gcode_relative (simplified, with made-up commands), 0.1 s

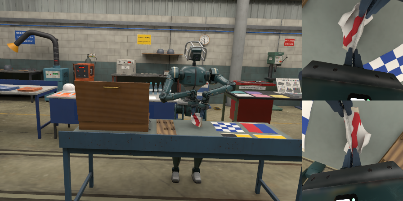R 373 -40 108, 13 4 -99, 62 -78 5, 4. L 457 19 111, -7 -13 -99, -62 78 -6, 4. Base. Camera 2491 -476 663, -98 1 -20, 0 100 3

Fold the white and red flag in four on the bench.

T1 G91 G1 X4.3 Y-1.7 Z0.5 A-0.5 B-0.7 C3.1 S0.0
T2 G91 G1 X-0.8 Y2.3 Z-0.1 A-0.6 B-0.2 C3.1 S0.0
